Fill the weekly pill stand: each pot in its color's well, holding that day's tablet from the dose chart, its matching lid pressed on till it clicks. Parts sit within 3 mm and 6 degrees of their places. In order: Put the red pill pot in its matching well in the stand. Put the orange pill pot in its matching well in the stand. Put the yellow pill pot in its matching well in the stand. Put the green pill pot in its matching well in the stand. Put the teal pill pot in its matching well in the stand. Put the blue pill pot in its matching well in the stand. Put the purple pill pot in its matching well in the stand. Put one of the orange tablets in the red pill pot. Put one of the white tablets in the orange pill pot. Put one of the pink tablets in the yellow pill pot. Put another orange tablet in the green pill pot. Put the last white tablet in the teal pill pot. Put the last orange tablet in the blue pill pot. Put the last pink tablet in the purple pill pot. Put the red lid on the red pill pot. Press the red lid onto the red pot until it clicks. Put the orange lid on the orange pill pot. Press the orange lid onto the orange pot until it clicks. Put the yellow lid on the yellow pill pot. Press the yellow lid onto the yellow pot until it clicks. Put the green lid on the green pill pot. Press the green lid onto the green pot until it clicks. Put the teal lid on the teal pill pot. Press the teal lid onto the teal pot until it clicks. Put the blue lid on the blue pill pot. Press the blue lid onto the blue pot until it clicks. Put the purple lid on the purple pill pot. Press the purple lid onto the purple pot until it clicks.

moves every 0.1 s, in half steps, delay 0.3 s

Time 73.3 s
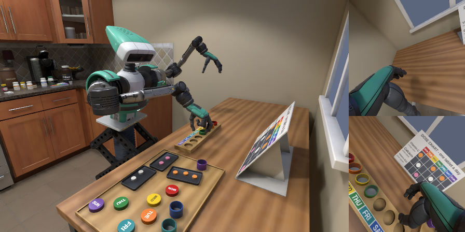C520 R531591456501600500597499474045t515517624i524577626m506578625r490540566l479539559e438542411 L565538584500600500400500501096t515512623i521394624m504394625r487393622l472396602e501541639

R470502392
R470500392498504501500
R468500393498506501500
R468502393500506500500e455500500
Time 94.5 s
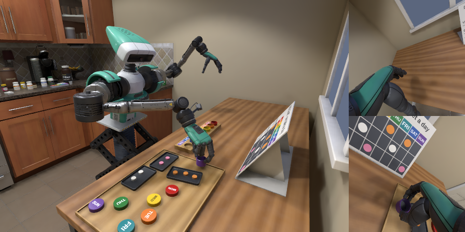C520 R528599413500600500572500431033t515523624i523570625m506572625r491540561l480539555e427546407 L565538584500600500400500501096t515512623i521394624m504394625r487393622l472396602e501541639

R466506604500506500500
R467510598500506500500
R473508578501504502500r500501499l500501499
R483506556501502502500
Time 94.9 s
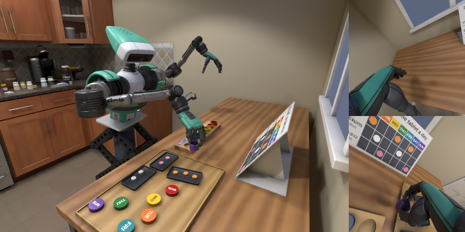C520 R522593433500600500569500428033t515523624i524570625m506572625r491540558l479539553e430543408 L565538584500600500400500501096t515512623i521394624m504394625r487393622l472396602e501541639

R490504530
Rt500513497r500501499l500501499
hold
hold
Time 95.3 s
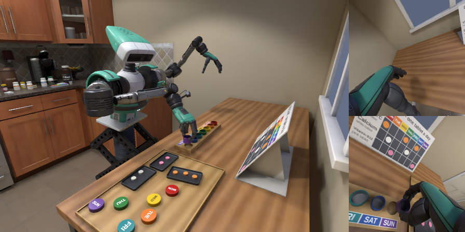C520 R516595450500600499567499425033t516523624i524570625m506572625r490541557l478541552e436543410 L565538584500600500400500501096t515512623i521394624m504394625r487393622l472396602e501541639

Rr499502499
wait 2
R511508507502500503500
R521518511504500507500
R514522508504500507500
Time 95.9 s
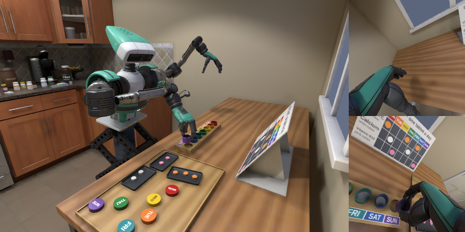C520 R516595451500600500567500425033t515523624i524570625m506572625r490543556l478542551e437543410 L565538584500600500400500501096t515512623i521394624m504394625r487393622l472396602e501541639

R505522504
R500522500
R499520498e500502500
R499516498
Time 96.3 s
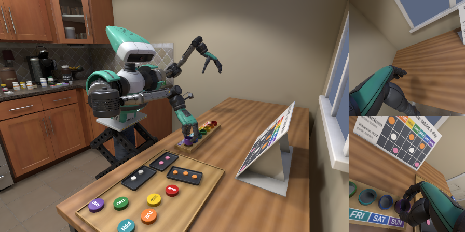C520 R519599452496600502566504425033t515523624i524570625m506572625r489543556l478542551e441545412 L565538584500600500400500501096t515512623i521394624m504394625r487393622l472396602e501541639

R500512500t501510498i499497500m500495499
R501508502t500503500i500499500m500498500
R500504500t500499500i500501500m500501500
Rt500499500m500501500
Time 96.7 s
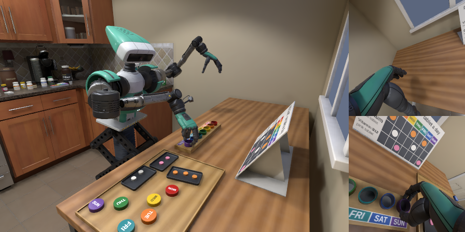C520 R519603452496600502566504425033t515524624i524570625m506572625r489543556l478542551e441545412 L565538584500600500400500501096t515512623i521394624m504394625r487393622l472396602e501541639

Rt500499500i500502500m500502500
Rt500498500i500503500m500503500
Rt500494500i500506500m500506500r500499501l500499501
Rt500492500i500507500m500506500
Rt500494500m500503500r500498506l501498505
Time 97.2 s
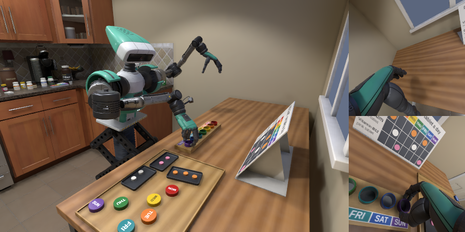C520 R519604452496600502567504425037t515521624i524572625m506574625r489543556l478542551e441546412 L565538584500600500400500501096t515512623i521394624m504394625r487393622l472396602e501541639

R498490501m500501500r500499504l501499504
R498476501r500499507l501499506
R500468500
R500466500r500499504l501499504
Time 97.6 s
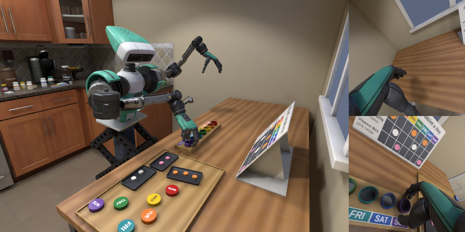C520 R519604452496600502566504425050t515514625i524579625m506580625r490541559l478540554e441546412 L565538584500600500400500501096t515512623i521394624m504394625r487393622l472396602e501541639

R500476500r500500502l500500502
Rr500500501
hold
hold
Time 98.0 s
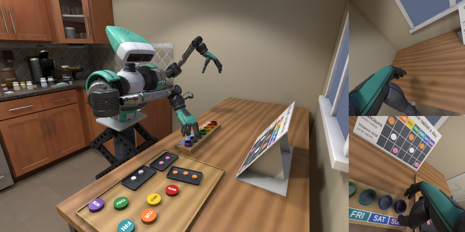C520 R519597452496600502567504425051t515514624i524580625m506580625r490541565l479539559e441544412 L565538584500600500400500501096t515512623i521394624m504394625r487393622l472396602e501541639

hold
Rt500496500i498506501m499493497
Rt500488501i496515501m499478486
Rt500479500i494521500m499467467
Rt500479498i494519497m500474459
Rt500486497i495511497m501486469
